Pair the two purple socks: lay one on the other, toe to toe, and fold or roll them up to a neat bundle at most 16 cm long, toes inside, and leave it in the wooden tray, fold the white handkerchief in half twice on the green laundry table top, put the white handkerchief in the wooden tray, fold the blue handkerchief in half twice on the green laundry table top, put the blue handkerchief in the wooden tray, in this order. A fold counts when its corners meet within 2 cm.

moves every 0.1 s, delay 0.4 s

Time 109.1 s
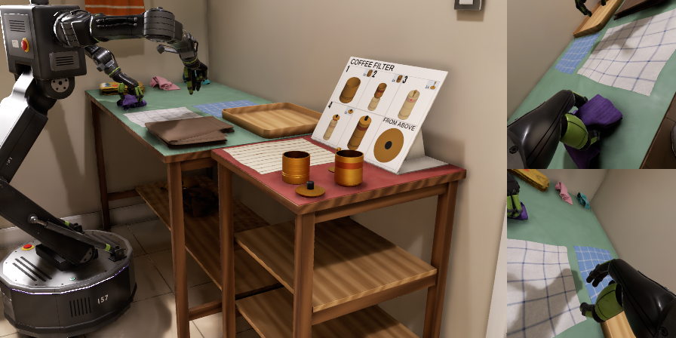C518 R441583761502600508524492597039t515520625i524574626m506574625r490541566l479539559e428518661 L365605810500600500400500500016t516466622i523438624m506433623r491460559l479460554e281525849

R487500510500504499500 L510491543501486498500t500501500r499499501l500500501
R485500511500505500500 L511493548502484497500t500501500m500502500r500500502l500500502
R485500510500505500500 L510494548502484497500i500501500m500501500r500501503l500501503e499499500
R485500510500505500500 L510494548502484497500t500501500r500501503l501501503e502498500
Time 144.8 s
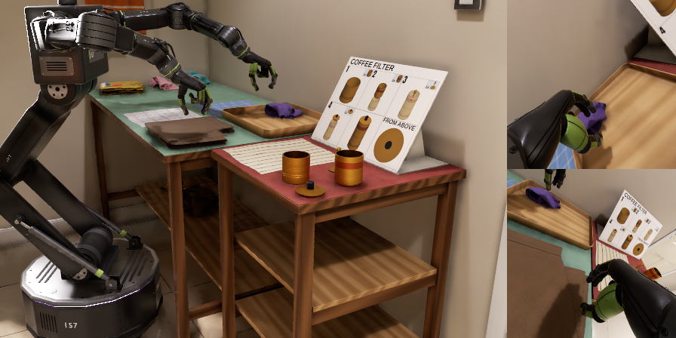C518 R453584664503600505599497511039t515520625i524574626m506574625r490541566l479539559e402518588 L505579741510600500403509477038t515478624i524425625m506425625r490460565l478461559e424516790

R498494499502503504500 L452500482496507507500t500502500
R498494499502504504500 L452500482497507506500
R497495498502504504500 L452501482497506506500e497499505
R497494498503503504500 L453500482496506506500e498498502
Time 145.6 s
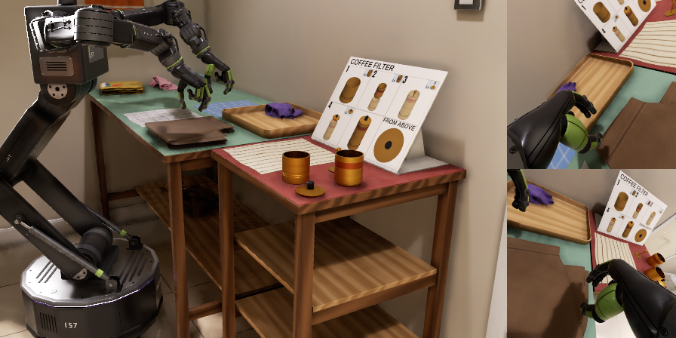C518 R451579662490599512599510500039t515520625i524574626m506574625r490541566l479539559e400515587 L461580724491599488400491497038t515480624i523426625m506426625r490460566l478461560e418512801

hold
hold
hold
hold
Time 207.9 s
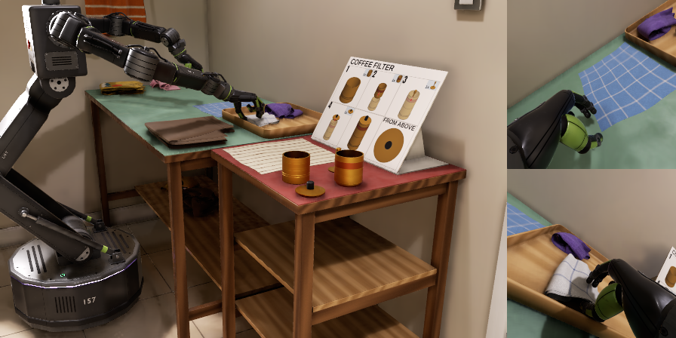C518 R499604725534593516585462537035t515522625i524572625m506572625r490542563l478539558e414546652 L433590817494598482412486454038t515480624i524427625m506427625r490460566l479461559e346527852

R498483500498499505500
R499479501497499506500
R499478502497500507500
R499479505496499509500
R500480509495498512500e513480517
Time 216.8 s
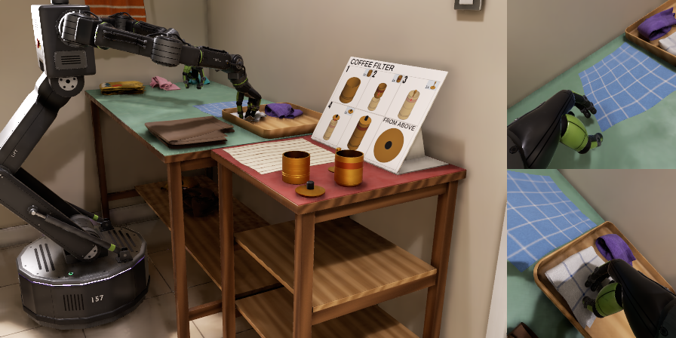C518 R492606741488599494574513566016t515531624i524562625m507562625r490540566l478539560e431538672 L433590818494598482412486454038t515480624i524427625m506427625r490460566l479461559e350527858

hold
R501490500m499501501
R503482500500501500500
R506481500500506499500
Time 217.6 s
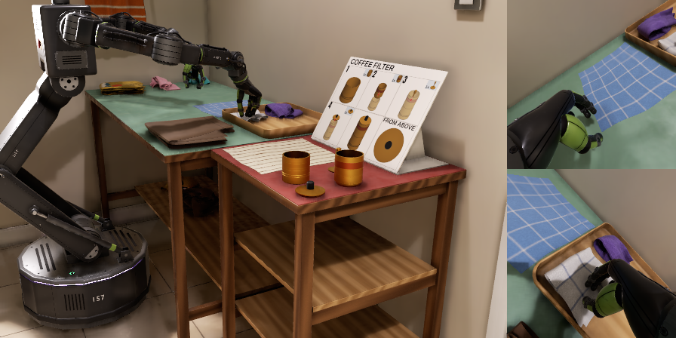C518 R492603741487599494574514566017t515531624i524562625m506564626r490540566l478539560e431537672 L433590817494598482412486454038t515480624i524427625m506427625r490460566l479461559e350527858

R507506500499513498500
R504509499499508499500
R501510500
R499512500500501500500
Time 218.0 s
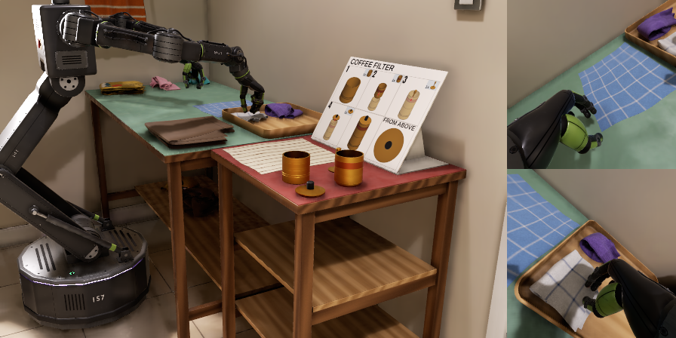C518 R497600741489599497588511547016t515531624i524562625m506563625r490540566l478539560e432535674 L433590817494598482412486454038t515480624i524427625m506427625r490460566l479461559e350527858

R500511499
R503506495
R506503491
R509503488500500500500
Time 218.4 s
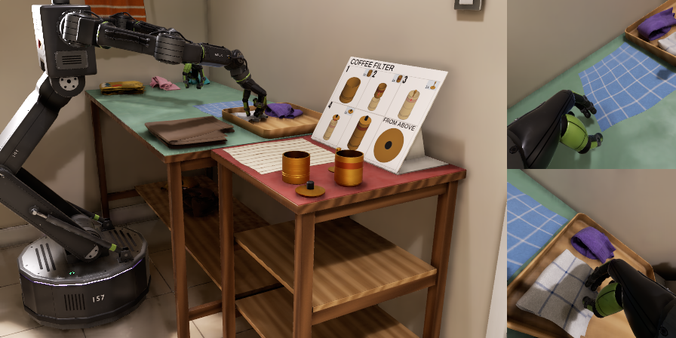C518 R499604741489599497592511538016t515531624i524562625m506563625r490540566l478539560e432537676 L433590817494598482412486454038t515480624i524427625m506427625r490460566l479461559e350527858

R509503487i501503501e500498500
R505502491m501502501
Rm501503501
Ri500504501
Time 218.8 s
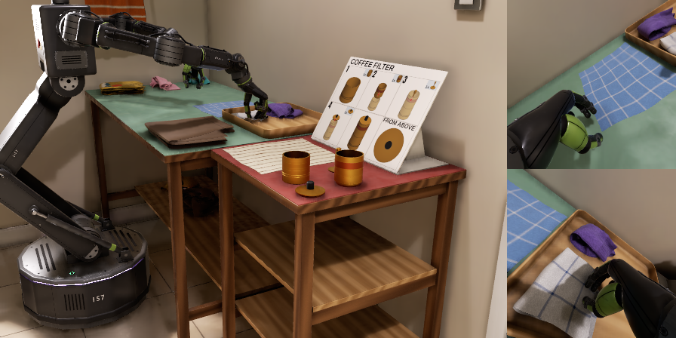C518 R501606739490599498592510537015t515531624i523561625m506561625r490540566l478539560e432539677 L433590818494598482412486454038t515480624i524427625m506427625r490460566l479461559e350527858

Rm500503501
Ri500505501 B500499500
Rm500503501 B500493500
Rm500503502 B500481500
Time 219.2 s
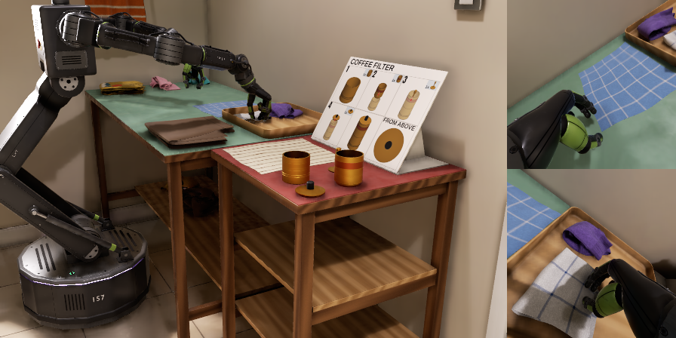C518 R503606736490599498592510538015t515531624i524561625m507562625r490540566l478539560e432538677 L433590817494598482412486454038t515480624i524427625m506427625r490460566l479461559e350527858

B500467500
Ri500502501 B500456500
B500449500
B500448500
Ri500501501 B500450500
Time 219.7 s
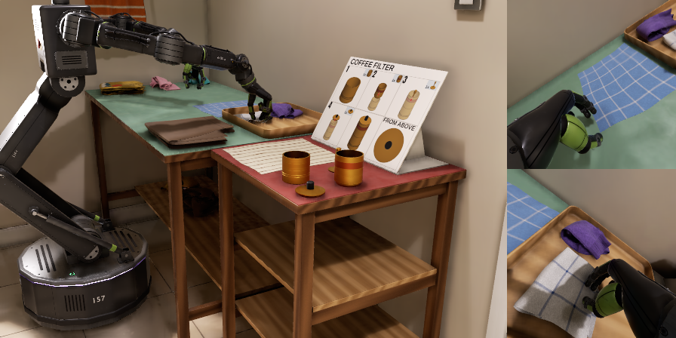C518 R505606733490599497592510538018t515531624i524564625m507564626r490540566l478539560e436538670 L435590814495598481412486454038t515480624i524427625m506427625r490460566l479461559e354527851

B500457500
B500467500
Ri501502500 B500480500
hold
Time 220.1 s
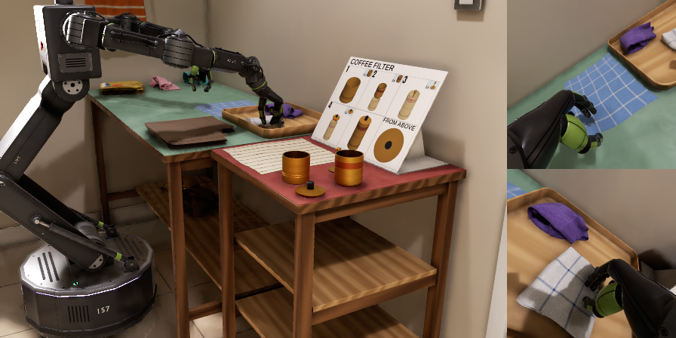C518 R516606712490599499592510538017t515531624i524564626m507563626r490540566l478539560e446537650 L446590793494598482412486454038t515480624i524427625m506427625r490460566l479461559e364527832

Rm499502500
Ri500502500
hold
Rm500501501
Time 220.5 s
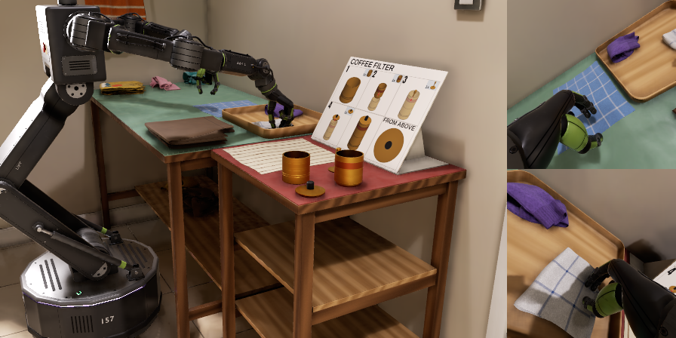C518 R522606701490599499592510538016t515531624i524562626m507563626r490540566l478539560e451537642 L452590782494598482412486454038t515480624i524427625m506427625r490460566l479461559e368527823

R498503497
hold
hold
R503501502500500500500
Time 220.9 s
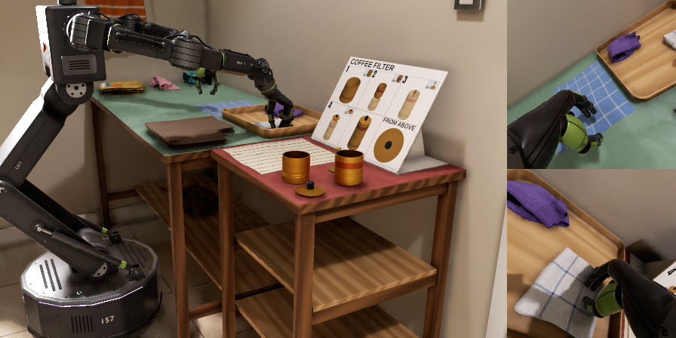C518 R522606702490599498592510537017t515531624i524563625m506563625r490540566l478539560e450538642 L451590783494598481412486454038t515480624i524427625m506427625r490460566l479461559e368527824

R507502505m501501501
R512503507500500499500i500502501
R515503508500500498500
R516503509
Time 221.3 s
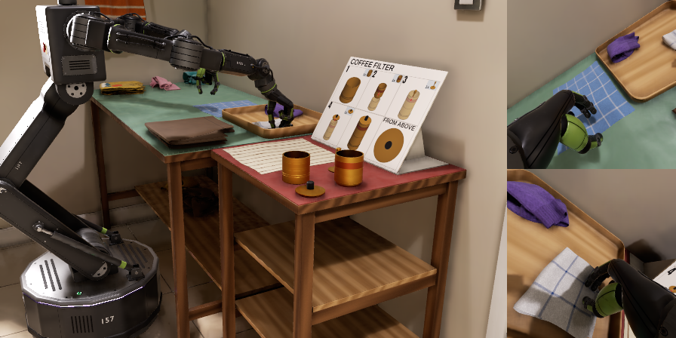C518 R522606702490599498592510538017t515531624i524563625m506563625r490540566l478539560e450538642 L451590783494598482412486454038t515480624i524427625m506427625r490460566l479461559e368527823

R516503509500499498500
R516503509
R516502509501500498500i501505502m500504502
R516502510501500498500
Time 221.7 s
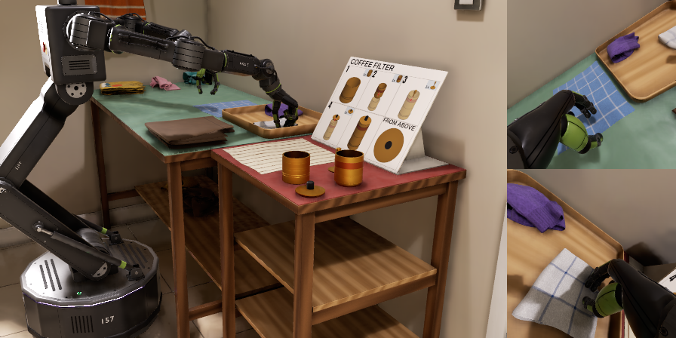C518 R528606705492600499592508537015t515531624i523561625m507561625r490540566l478539560e452539651 L451590783494598482412486454038t515480624i524427625m506427625r490460566l479461559e368527823

R514501509500500498500m500505502
R505493505i501505501
R495484502
R487481503500500500500m500501500
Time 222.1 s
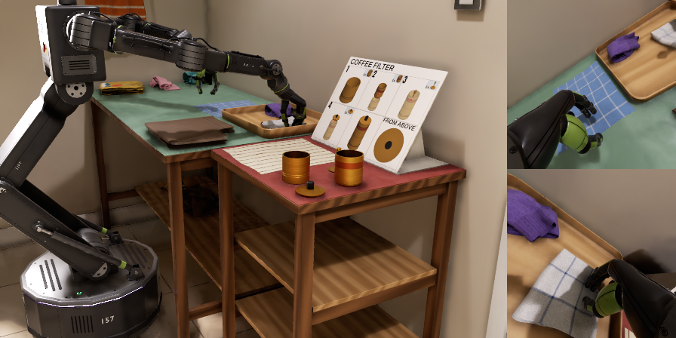C518 R536606709495600500592505538015t515531624i524561625m506561625r490540566l478539560e452541664 L451590783494598482412486454038t515480624i524427625m506427625r490460566l479461559e368527823

R480484507500500501500i500498499m500498499
R473490512499500503500i499497499m500497499e502491486
R470497516498500504500i499497499e501493493
R473501515498500503500e501497497
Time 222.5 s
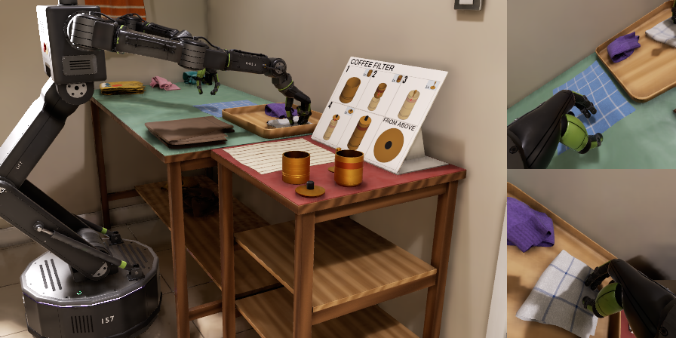C518 R537603711496600500593504538020t515531624i524566627m507566627r490540566l478539560e452539662 L451590783494598481412486454038t515480624i524427625m506427625r490460566l479461559e368527824

R478504512499500503500
R486508507
R493511504
R497513502
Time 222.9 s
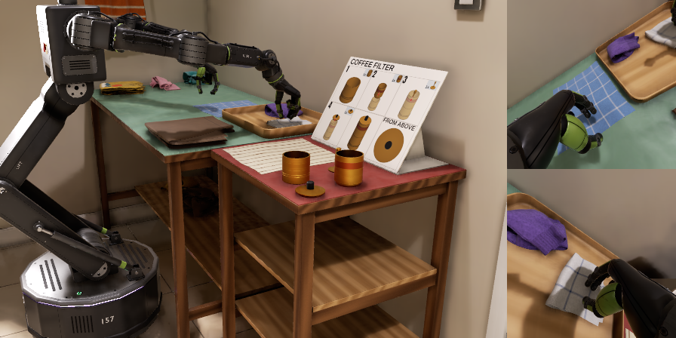C518 R526600717492600498592508538017t515531624i524563625m507563626r490540566l478539560e453536657 L451590783494598482412486454038t515480624i524427625m506427625r490460566l479461559e368527824

R497512500
R491507497
R484502494
R480502491
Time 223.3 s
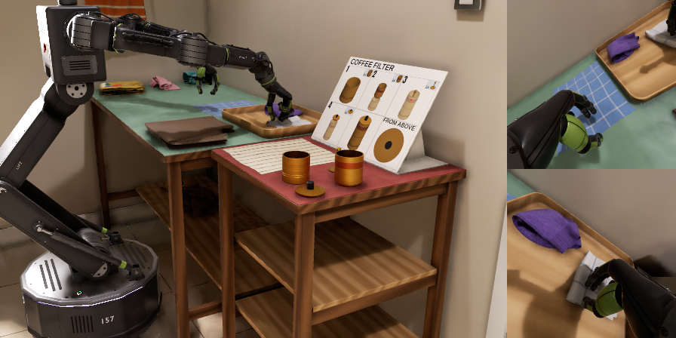C518 R522604720490599498592510537017t515531624i523563625m506563626r490540566l478539560e453537657 L451590783494598482412486454038t515480624i524427625m506427625r490460566l479461559e368527823

R480502490
R481502491e498496484
R481502491
R480502491i501501500
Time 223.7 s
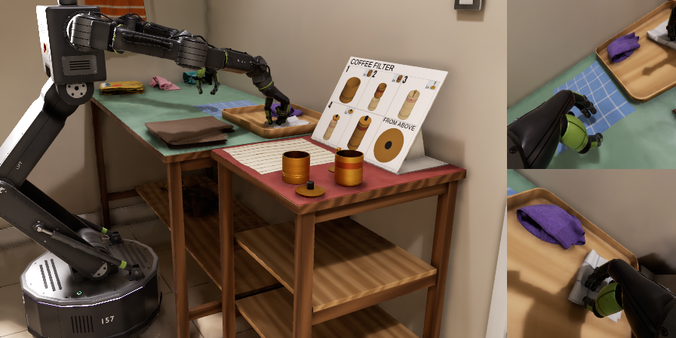C518 R519606719490600498592510537016t515531624i523562625m506562625r490540566l478539560e452538654 L451590783494598481412486454038t515480624i524427625m506427625r490460566l479461559e368527824

R480502491
R480502491
R481502491
R487501494
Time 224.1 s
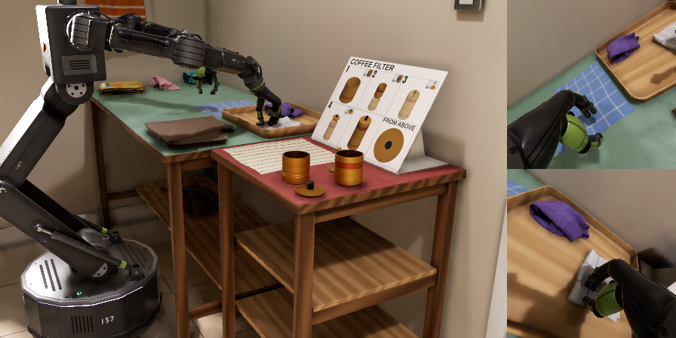C518 R511606716491600498592509537016t515531624i523562625m506562625r490540566l478539560e451537646 L451590783494598481412486454038t515480624i524427625m506427625r490460566l479461559e368527823

Ri500500501m499501500
hold
hold
R498502499
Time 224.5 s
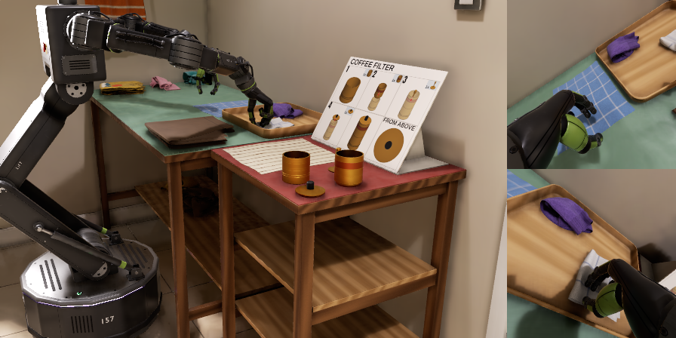C518 R503606712491600498592509537016t515531624i524563625m507562625r490540566l478539560e450536638 L451590783494598481412486454038t515480624i524427625m506427625r490460566l479461559e368527823

Ri500501500
R499497499t500493500i499509500m501509500
R500488498i499510500m501510500
R503481497500499499500i499509499m501507500
R505480494500499498500i500501499m500500501
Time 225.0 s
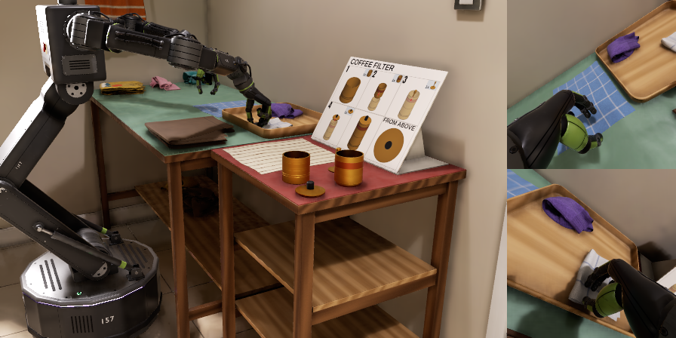C518 R503606712490600498592510537016t515531624i524562626m506563625r490540566l478539560e450536638 L451590783494598482412486454038t515480624i524427625m506427625r490460566l479461559e368527823

R507486487501499496500i501498500m500498500
R510494482502498494500
R510502481502498493500
R509506483502498494500e495502488
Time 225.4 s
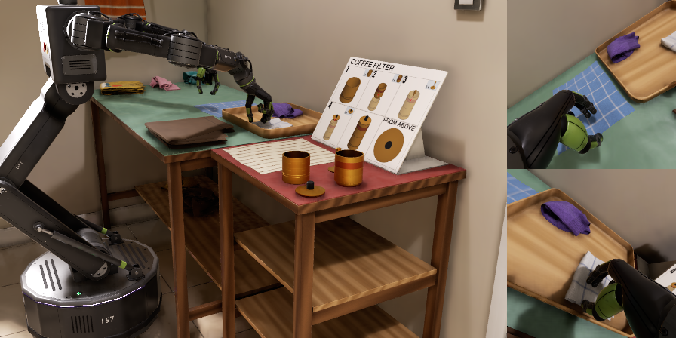C518 R504601710491600498592509538032t515525624i523572625m507572625r490540566l478539560e449534636 L451590783494598481412486454038t515480624i524427625m506427625r490460566l479461559e368527823

R506509489501499496500e496501492
R503511495e499502499
R500513499500500499500e499506501
R499512500e500507503
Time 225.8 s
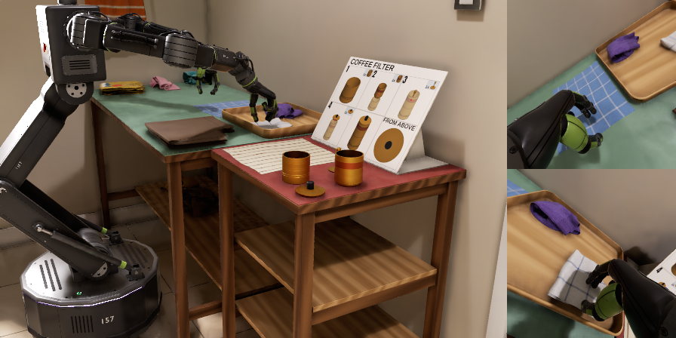C518 R509601703500600500591500541030t515524624i524570625m507570625r490540566l478539560e447534629 L451590782494598482412486454038t515480624i524427625m506427625r490460566l479461559e368527823

R504509502
R513505506
R520503509
R522503511i500499500
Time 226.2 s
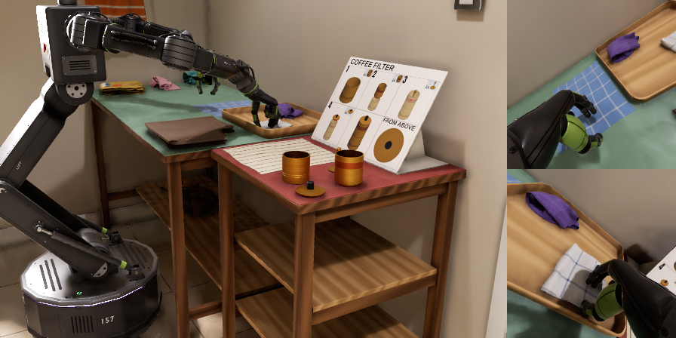C518 R510606702502600501591497541030t515524624i524570625m507570625r490540566l478539560e447536629 L451590783494598482412486454038t515480624i524427625m506427625r490460566l479461559e368527823

R523503510t501506500i499497500m500498500r500500499l501500499
R522503510t501510498i499495499m500496499r500500497l501500497
R521503509t501512498i499495499m500496499
R522503510t501507499r500500497l501500497
